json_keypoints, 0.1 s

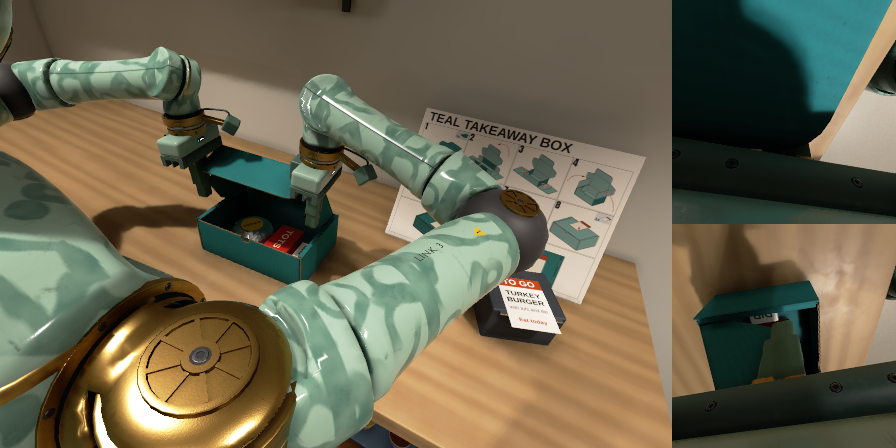R 468 -114 143, 0 9 -100, -100 -4 0, 0. L 456 116 143, 1 -9 -100, -100 -5 -1, 0. Base. Camera 2 -337 523, 75 28 -60, 40 -92 6
{"right": {"points": [468.2, -124.7, 262.8, 477.9, -114.0, 143.3, 457.9, -114.8, 143.2]}, "left": {"points": [454.4, 127.8, 262.1, 446.0, 115.9, 142.5, 465.9, 117.0, 142.7]}, "base": [0.0, 0.0, 0.000]}

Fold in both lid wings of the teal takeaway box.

{"right": {"points": [439.3, -128.0, 238.0, 459.4, -116.4, 119.9, 439.5, -117.2, 118.1]}, "left": {"points": [426.1, 126.0, 239.7, 427.1, 115.7, 119.7, 447.0, 116.5, 121.5]}, "base": [0.0, -0.1, 0.000]}
